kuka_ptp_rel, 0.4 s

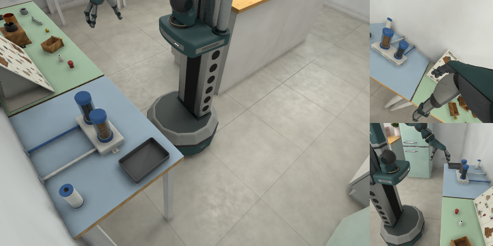R joints -1 -17 133 28 1, 444 22 1092, 0 1 -100, 100 1 0, 96, tips 15 -12 123, 21 106 124, 4 106 125. Torso joints 599. Base. Camera 724 904 1566, -40 -48 -78, -81 58 6

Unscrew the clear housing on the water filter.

PTP_REL {A1 -0.18, A2 -0.08, A3 0.08, A4 -0.01, A5 0.14}
SET_base({forward 33.8, left 3.3, turn_left 11.35})
